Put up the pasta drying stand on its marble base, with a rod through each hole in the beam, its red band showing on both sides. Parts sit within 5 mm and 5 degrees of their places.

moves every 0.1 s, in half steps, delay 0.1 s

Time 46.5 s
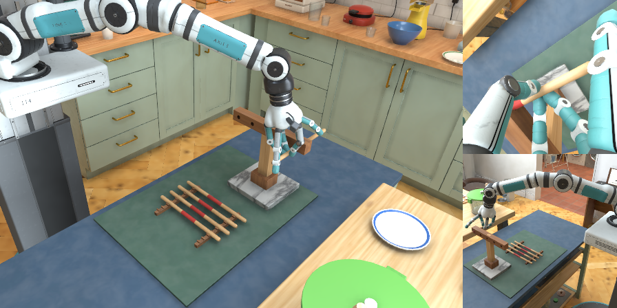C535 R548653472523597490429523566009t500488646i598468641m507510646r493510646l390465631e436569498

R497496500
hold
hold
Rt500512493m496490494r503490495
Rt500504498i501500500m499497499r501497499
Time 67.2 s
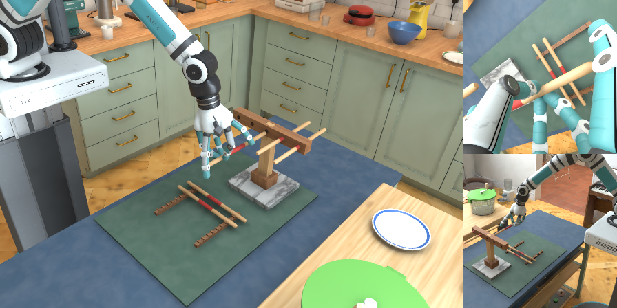C535 R502653464524597492428524565009t500488646i589471645m507510646r493510646l410471645e409530495

R507496512
R510498513
R508498511m496487493r503488494
hold
R497498502
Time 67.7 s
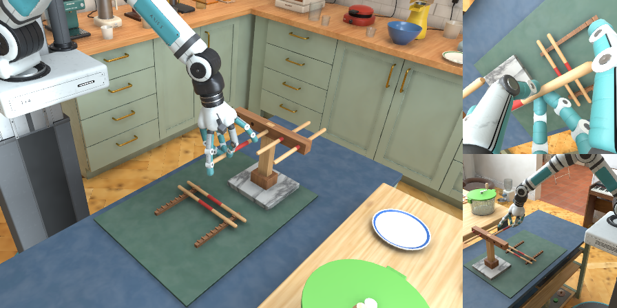C535 R504653467525597492429524566009t500488646i589471645m507510646r493510646l410471645e410530496

hold
hold
Rt500516490l493498496
Rl491497495
Rl491497495
Rl492497495
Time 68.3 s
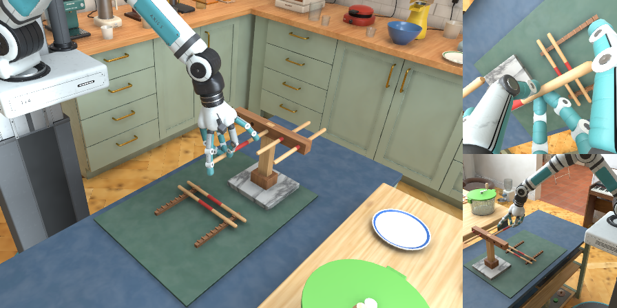C535 R504653467525597492429524566009t500488646i589471645m508510646r493510646l404469641e410530496

Rl493498495
Rl494498496
Rl495498496
Rl495499496
hold
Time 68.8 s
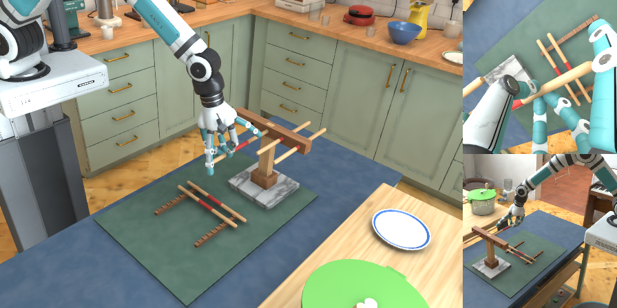C535 R504653467525597492429524566009t500488646i589471645m508510646r493510646l394465635e410530496

hold
R508498511
R518498524
R528498534
R536496541499498498500
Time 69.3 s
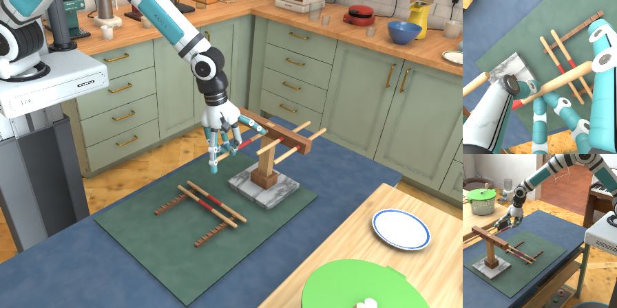C535 R506653470525597492429524566009t500488646i589471645m508510646r493510646l392465632e412531497

R538498544
R538498547
R540496547
R542498549
R539498546
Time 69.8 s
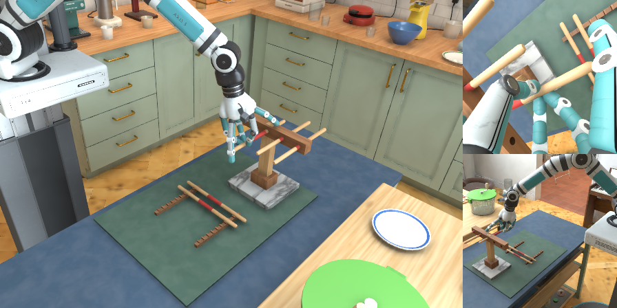C535 R519653484525596492428524565008t500488646i589471645m508510646r493510646l391465632e418536502

R536498541
R526496531
R514496519
R504498509
hold
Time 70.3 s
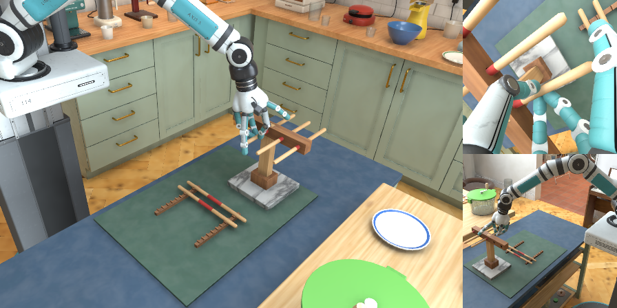C535 R527653492525596492428524565008t500488646i589471645m508510646r493509646l391465632e422541507

R497498500
hold
Rt500512493m497490495r502491496l498499498
Rt500504498m499497499r501497499l499500499
Rt500499500m500501500r500501500l501500500
Rl501500501
Rt500500499m501501499r499501499
Rt500500499
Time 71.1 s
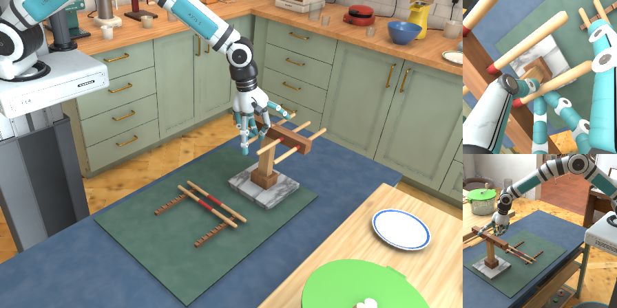C535 R527653492525596492428524565012t500485647i589471645m508511647r493511646l392465632e423541507

Rt500498500m502502500r497502500
Rt500496499m503503500r497503500
hold
Rt500499500i511497494l498500499
Rt500500501i513496492r499502501l497499498
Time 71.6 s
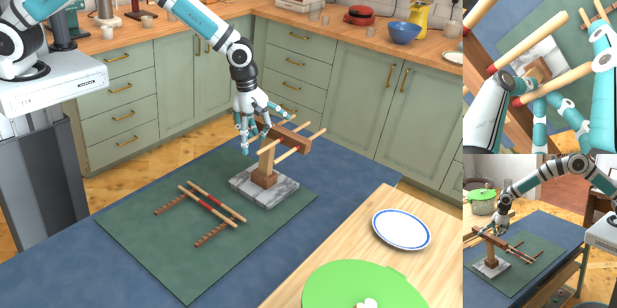C535 R527653493525596492428524565019t500482645i589471645m510514646r490513646l391465632e423541507

Rt500500501i513496492m500501501l497499498
R496494501i512496491
R491480502i510497492
R486466501502506499500i509497493l500500499
R469458498509526498500
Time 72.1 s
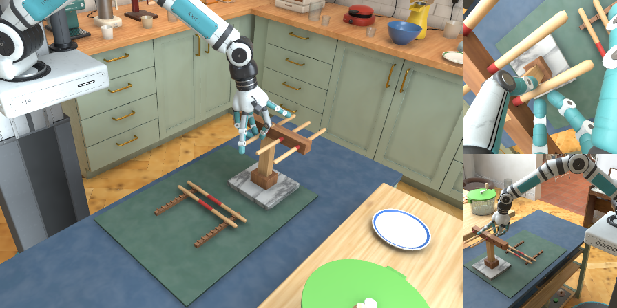C535 R526651493525596492428524565021t500482646i607465634m511515647r489515646l388464630e422540507

R451460492516550498500t500499500l499499499
R426484481520570497500l498499498
R405516474522582496500
R401546471519580498500
R408566474514574502500
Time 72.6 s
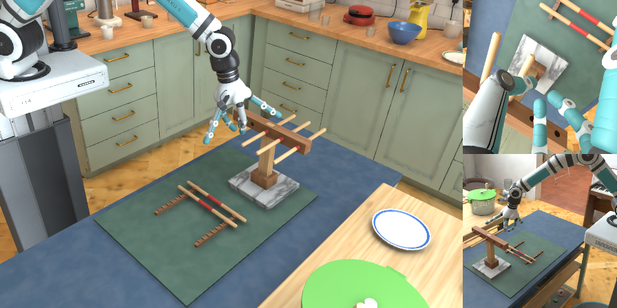C535 R510647489525597494471514595022t500481646i613463629m511515647r489515646l388464630e411529505

R418582477512568506500l499500499
R426590481510562507500
R434598485509556508500
R443602488509552508500
R456602491509546508500
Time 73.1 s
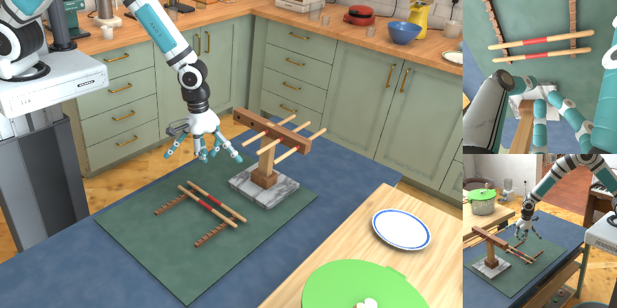C535 R489670483515599492533503594022t500481646i613463629m511515647r489515646l387464629e413532501

R465596494508540507500
R475580496505532506500
R483562498504524505500
R492544499501516502500
R494528499500508500500
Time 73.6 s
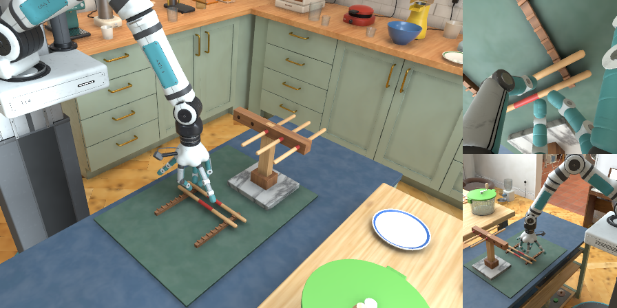C535 R480695481506600494564501577022t500481646i613463629m511515647r489515646l387464629e424546497

hold
R497500500
R498498501502500499500
hold
hold
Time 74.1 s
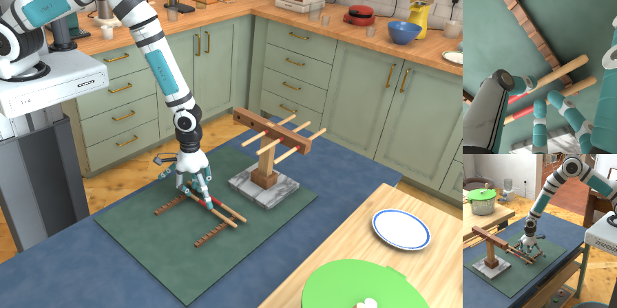C535 R480699481506600495567500574022t500481646i613463629m511515647r489515646l387464629e426549496

R497512500501502502500
R497524500
R497528500
R498522501
R497510502
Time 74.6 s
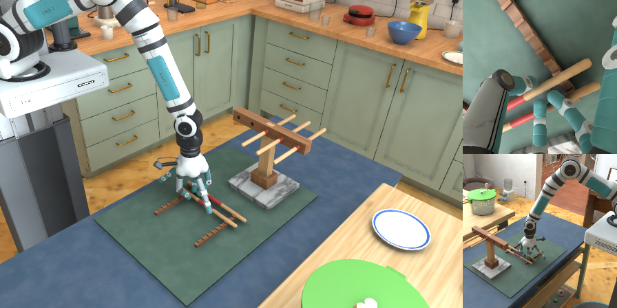C535 R480704481505600495568500574022t500481646i613463629m511515647r489515646l387464629e428552496

hold
R497498500
hold
Rt500501500m498498499r500499500
Rt500504500m497495499r502496500
Rt500504500m497496500
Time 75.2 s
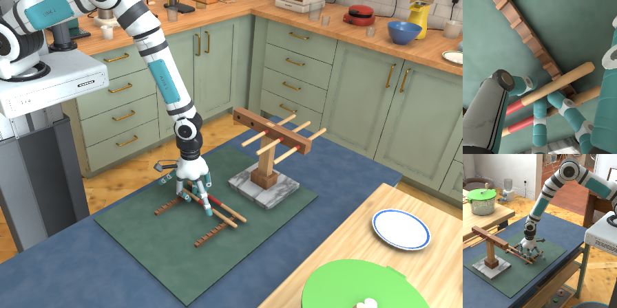C535 R480705481505600495568500574022t500481646i613463629m511515647r489515646l387464629e429553496

R497498500t500504500m497496500r503496500
Rt500504500m500501500r501500500
Rt500504500m501501499
Rt500505500r499500499
Rt500502498m497495498r502496498l501500501
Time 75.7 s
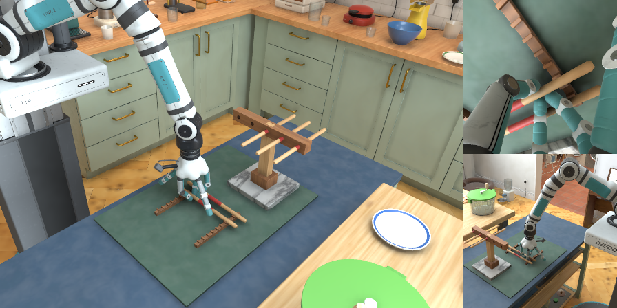C535 R480705481505600495568500574014t500487647i613463629m509513647r491513647l387464629e429553496

Rt500507495i497501502m493490495r506491495l505501504
Rt500513491i494502505m491486492r509487492l506502505
Rt500514491i492502507m491487492r509487492l506502505
Ri494502505m492488492l506502505
Ri497501503l506502505
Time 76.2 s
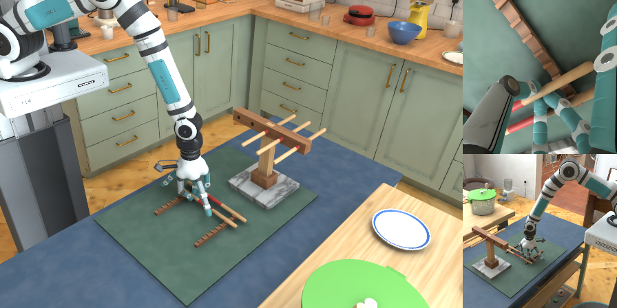C535 R480705481505600495568500574009t500488646i605466636m507511646r493511646l392465633e429554496

Ri497501502r507489492l506502504
Rm493488492l506502504
Ri497501502l506502504
R497496500i496501502l507502504
R497480500r506489493l507502504
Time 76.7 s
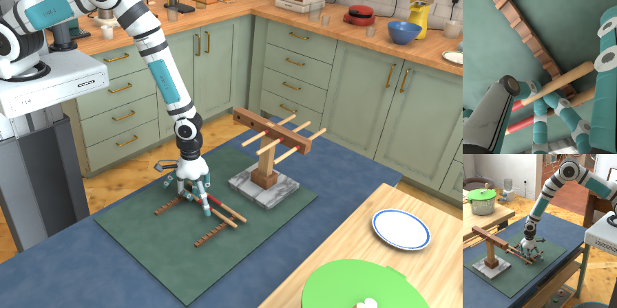C535 R480705481505600495568500574009t500489645i600467640m507511646r493511646l401468640e429554496

R496460498500494500500i497501502l506502503
R498436494497468500500i496502502l505502503
R500418490493438498500
R496410485490418497500
R493408480489410498500i497501501
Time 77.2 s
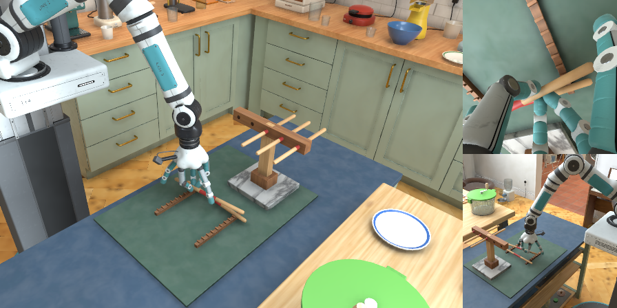C535 R480695480506600495554501584009t500488646i594469643m507511646r493511646l409471645e423544497

R498406477486408498500i496501502
R504408475485410496500
R515410476484416495500
R528414477484420495500
R536426485486430495500
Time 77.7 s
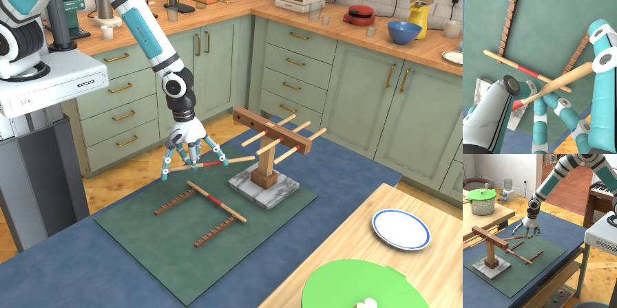C535 R482667474517598491466515593009t500488646i589471645m507511646r493511646l411471645e408528498

R536440495489444496500
R525458504492464499500
R516472508494480499500
R506486508
Rt500514491m494488492r505488493
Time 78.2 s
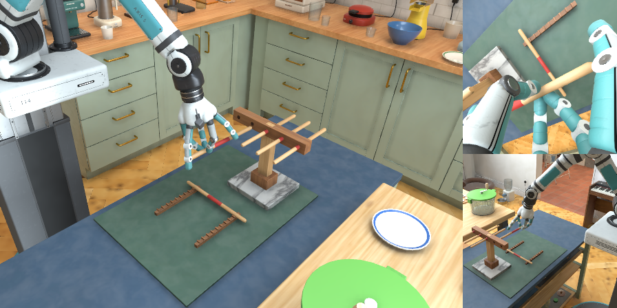C535 R490653473523597491429524566009t500488646i589471645m507511646r493511646l411471645e403524500

R497498500
hold
hold
R498498504503498498500
R498498507502496496500
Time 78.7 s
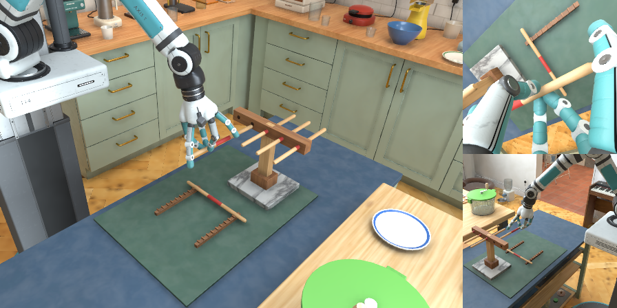C535 R491653473524597491429524566009t500488646i589471646m507510646r493510646l411471645e403523500

R495498504500498497500
R497498502
R502498506
R507498512
R510498513
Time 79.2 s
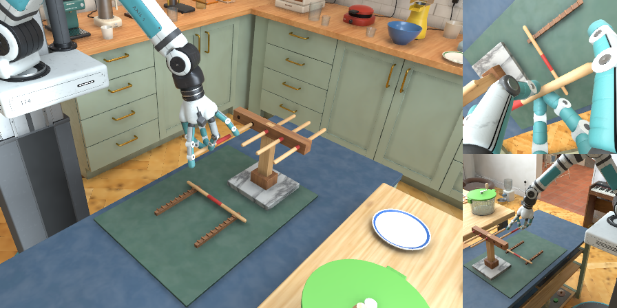C535 R491653475525596492428524565009t500488646i589471646m507510646r493510646l411471645e403523500

R507498510m495488493
R502498506
hold
hold
hold
Rt500515490l495498497
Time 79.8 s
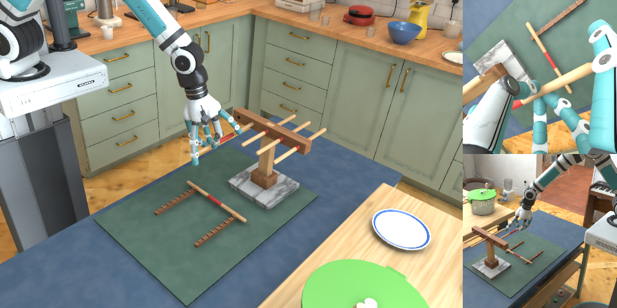C535 R493653477525596492428524565009t500488646i589471646m507510646r493510646l411471645e404524501

Rl493498496
Rl493498496
Rr504489494l493498496
Rl494498496
Rl495498496
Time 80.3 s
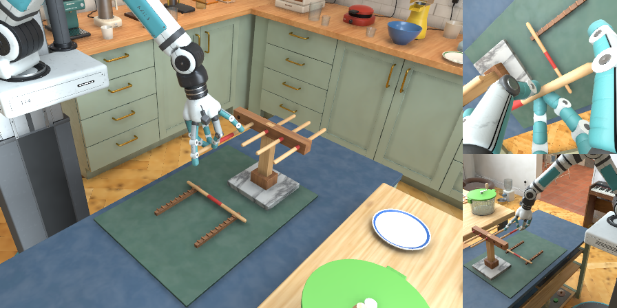C535 R493653477525596492428524565009t500488645i589471646m507510646r493510646l402468641e404524501

Rl495498496
Rr505489493l495498496
hold
hold
R508498511498500497500
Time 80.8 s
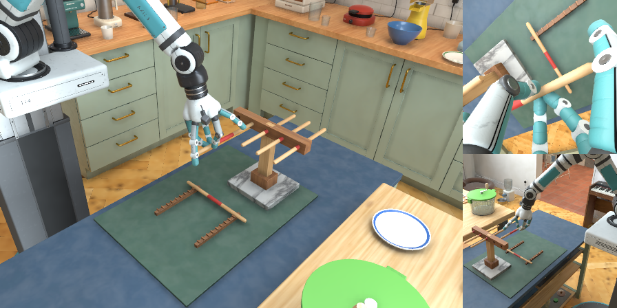C535 R493653477525596492428524565009t500488645i589471646m507510646r493510646l396466635e404524501

R518498524495500494500
R526498535493500490500
R533498540492500489500
R539498546494500492500
R540498547
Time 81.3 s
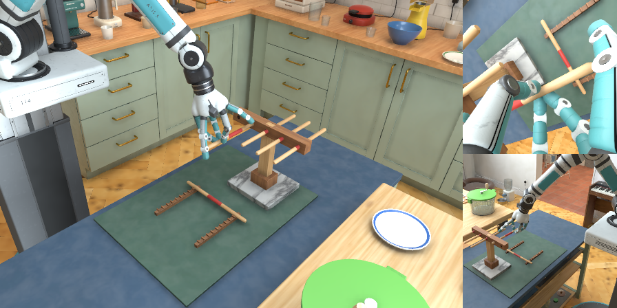C535 R501653485532594487430533564009t500488645i589471646m507510646r493510646l395466635e406525505

R540498547499500498500
R539498546
R538498544
R536496541
R526496531
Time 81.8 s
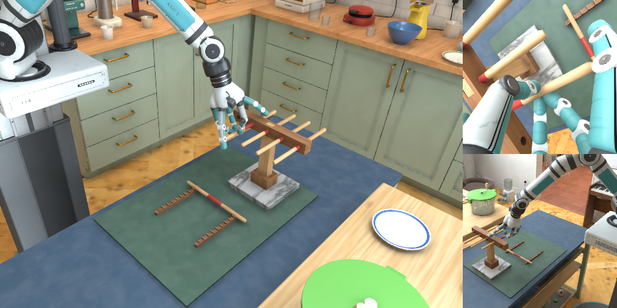C535 R513653498533593486431534563009t500488645i589471646m507510646r493510646l395466635e412530511

R514498519
R504498509
hold
hold
R497496500
hold
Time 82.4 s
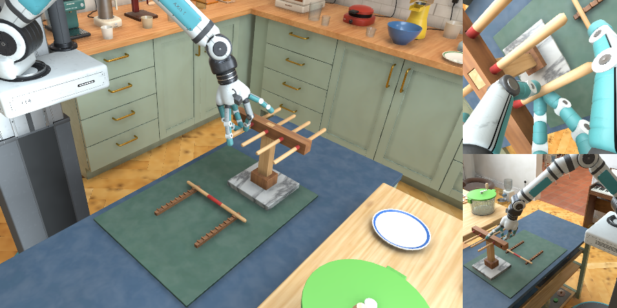C535 R516653502533593486431534563009t500488645i589471646m507510646r493510646l395466635e414532513

hold
Rt500508496m497494497r502494497l497499498
Rt500501500m500499500r500499500l500501500
Rt500499500m500501500r500501500l501500500
Rm500501499
Rt500500499m501501499r499501499
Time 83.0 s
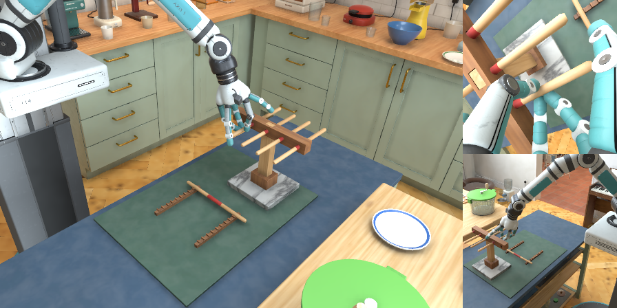C535 R516653502533593486431534563011t500486647i589471646m507511647r493511646l395466635e414532513

Rt500499499
Rt500497499m502502500r497503500
Rm502502500
Rt500498500i506498497l498500499
Rt500498501i513496492m502502501l495499497
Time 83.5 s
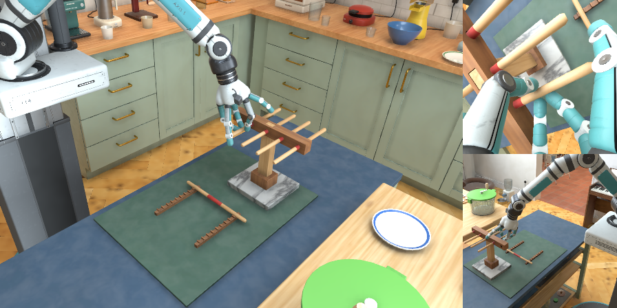C535 R516653502533593486431534563018t500483645i589471645m509514646r490514646l395466635e414532513

Ri518494488l494498496
Ri515495490l495498496
R494488502i512496491
R488472504l498499498
R472460496508518497500i503499497
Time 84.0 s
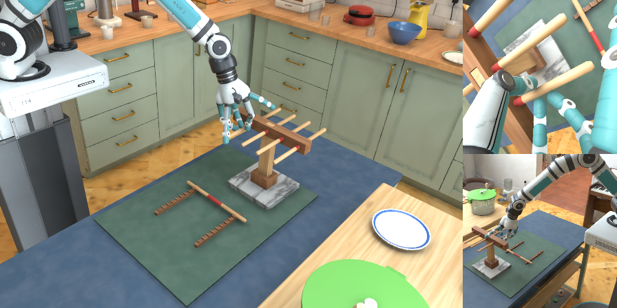C535 R516651502533593486431534563021t500482646i610464632m511515646r490515646l388464630e414531513

R448460481519544496500i502499498
R428480461527566492500
R411514442530582490500
R416548441530588490500
R431574454525584494500
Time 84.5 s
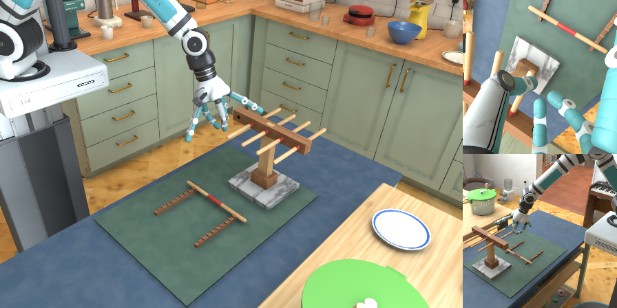C535 R498649492532594488478520596021t500482646i613463629m511515646r490515646l388463629e403522509

R448596471521580502500
R466610485519574508500
R481618494516566515500
R486618501518556517500
R490606503516546515500
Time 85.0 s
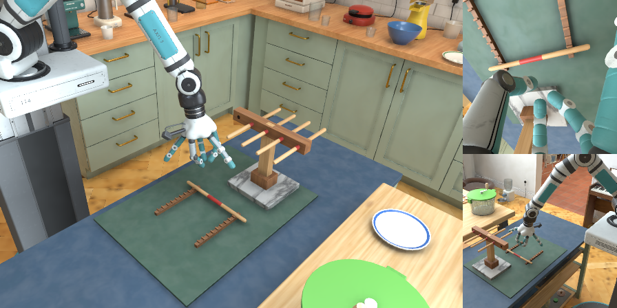C535 R488678487517598488546503589021t500482646i613463629m511515646r490515646l388463629e415533504

R492586503514534512500
R494566502512524509500
R496544501506514505500
R497524500503506500500
R497508500
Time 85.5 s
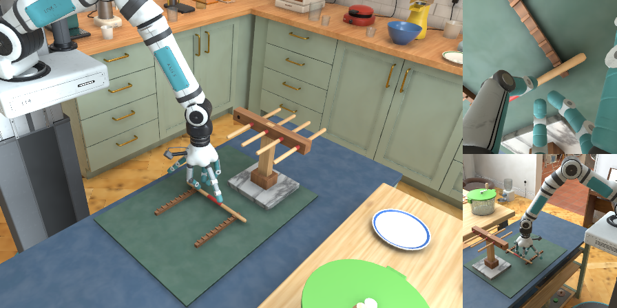C535 R487698488505600495567500575021t500482646i613463629m511515647r490515646l388463629e428550501

hold
hold
hold
R498512501500500500500
R498526501
R498528501
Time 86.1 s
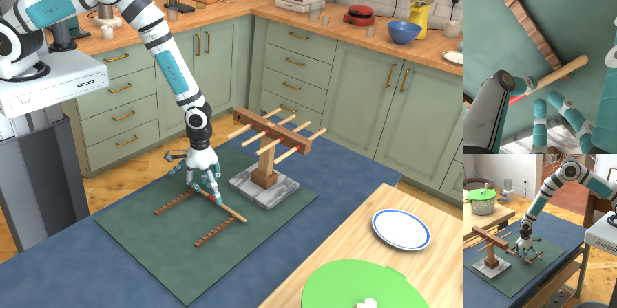C535 R487700488505600495567500574021t500482646i613463629m511515647r490515646l388463629e429552500

R497522500
R497512500
hold
hold
hold
Rt500503500m498497500r501498500
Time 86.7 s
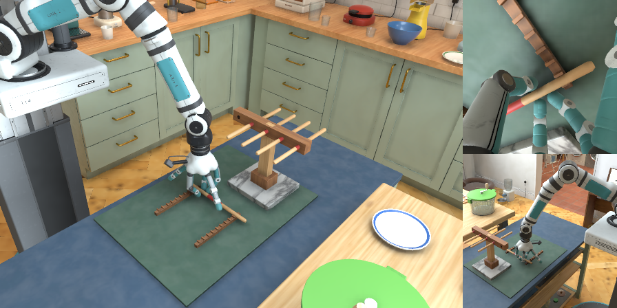C535 R487705488505600495567500574021t500482646i613463629m511515647r490515646l388463629e431556500

Rt500504500m497496500r502497500
Rm497496500r502497501
Rt500504501m497496500r502497501
Rt500504500m497495500r503496500
Rt500499500m500499500r503495500
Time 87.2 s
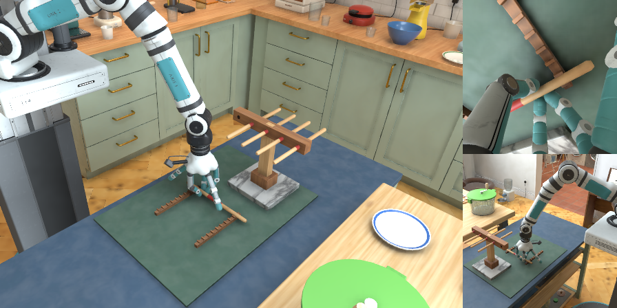C535 R487705488505600495567500574013t500486647i613463629m508511647r492512647l388463629e431556500

Rt500504498m498497498r502497498
Rt500511494i497501503m495492494r505493495l502501503
Rt500517491i494502505m492488492r507490492l505502504
Rt500517490i494502505m491487491r508488491l506502505
Ri494502505l506502505
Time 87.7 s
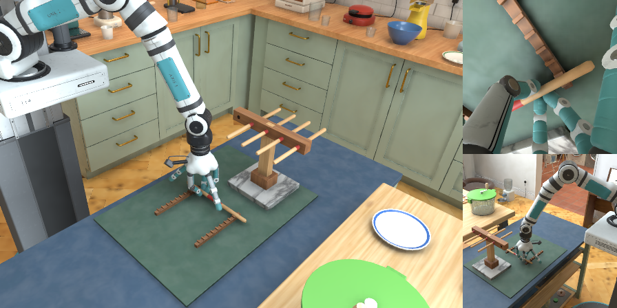C535 R487705488505600495567500574009t500488647i609465633m507510647r493510647l391464632e431556500

Ri494502505l506502505
Ri494502505l506502505
Ri494502504m492487491l506502504
Ri495502503l506502504
Ri496501502l506502504
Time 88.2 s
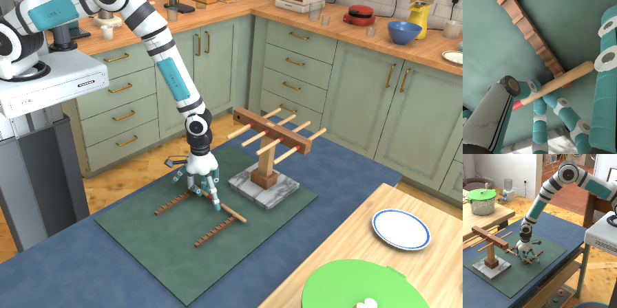C535 R487705488505600495567500574008t500488646i600467640m506510646r493510646l400467639e431556500

R497488500i495502503l507502504
R497472500i494502503m493487491r507488492l507502504
R493450498497482500500
R485426494493448500500i496501502l504502502
R476412491490422500500i496501502m493487492
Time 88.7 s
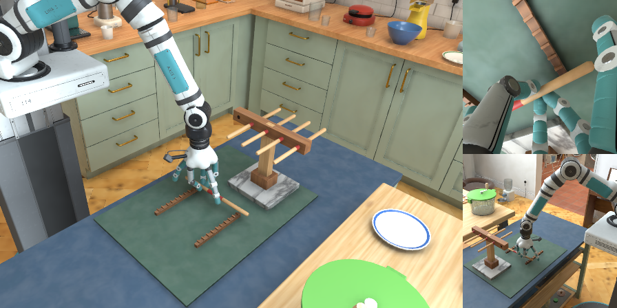C535 R486698487506600495559501581008t500488647i592470644m506510646r493510646l408470644e428551500

R462410489488410501500
R454410489487408502500
R453410490484406502500
R462412489483410498500
R479414486486416495500
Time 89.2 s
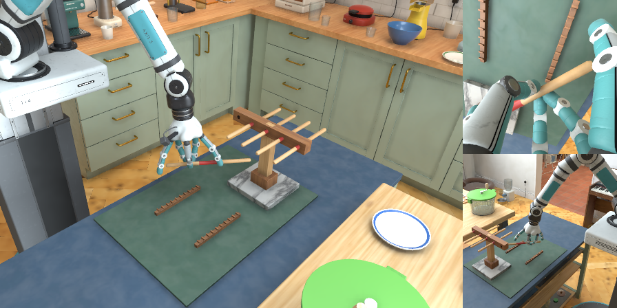C535 R477675485512599490485512598008t500488647i589471645m507510647r493510646l410471645e412530502

R496418485488426494500
R514430492491442494500
R523446500493460498500
R520464507496476498500
R512478509499488498500
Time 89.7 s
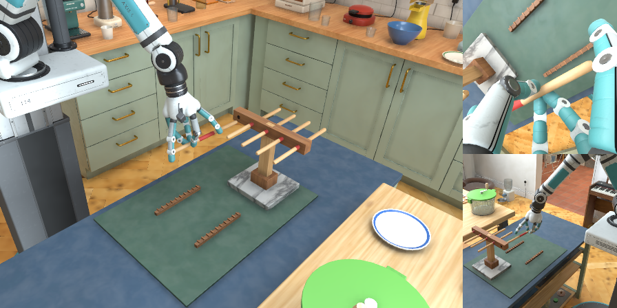C535 R479654482523597490430524568008t500488647i589471645m507510647r493510646l410471645e397519504

hold
hold
R497498500
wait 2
R498500504499502498500
R500500507
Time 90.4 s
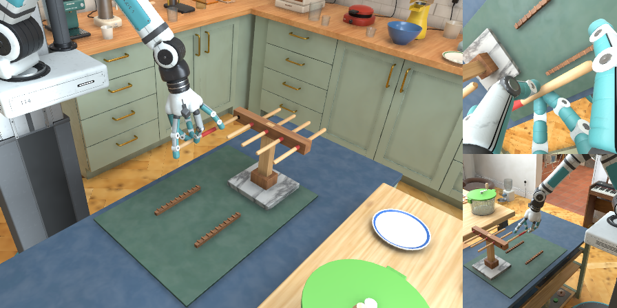C535 R480653483524597491428524566008t500488647i589471645m507510647r493510646l410471645e396518504

R504498509498502501500
R508498511m494486491r506488492l501500500
R508498514
R506498511
hold
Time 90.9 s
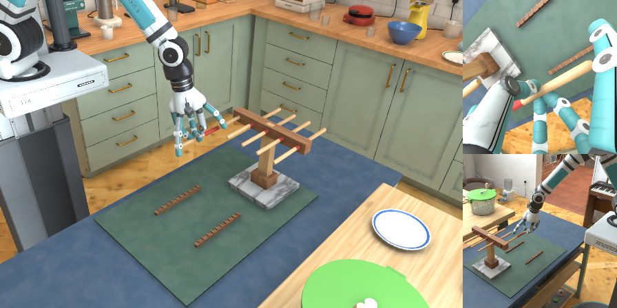C535 R482653486523597490429524566008t500488647i589471645m507510646r493510646l411471645e397519506

R498498501
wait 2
Rm495490494l491497495
Rr505489493
Rl491497495
Rl491497494
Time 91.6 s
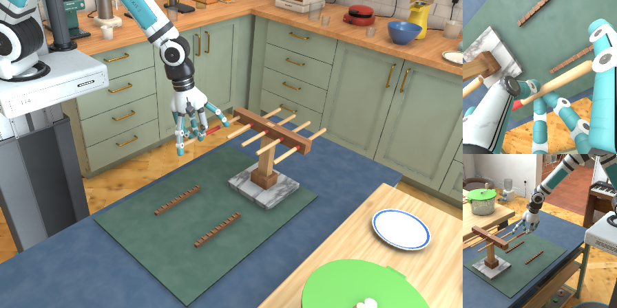C535 R483653487523597490429524566008t500488647i589471645m507510647r493510646l405469642e398519506

Rl492497494
Rl493497495
Rl493498494
Rl493498494
hold
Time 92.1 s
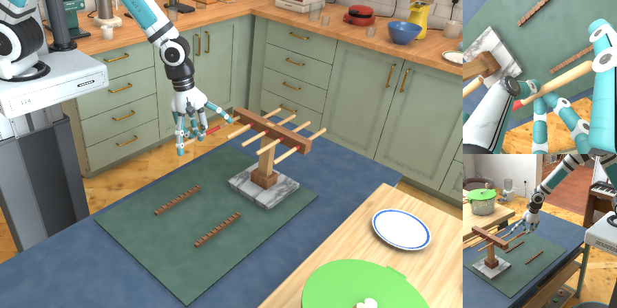C535 R483653487523597490429524566009t500488646i589471645m507510647r493510646l394465634e398519506

hold
R508498511499500496500
R519498526496500495500
R528498537495500494500
R534498542495500494500
